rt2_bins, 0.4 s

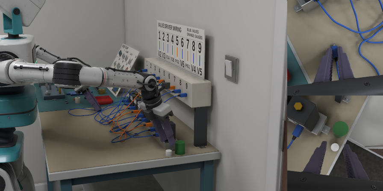R 631 -299 64, 34 16 -93, 43 -90 0, 42. L 422 377 18, 52 -20 -83, -35 -94 0, 13. Base. Camera 264 -1794 626, 18 95 -24, 98 -19 -2

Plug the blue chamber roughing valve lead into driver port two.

0 128 128 128 128 128 128 172 128 129 166 128 129 138 255 128 128 128
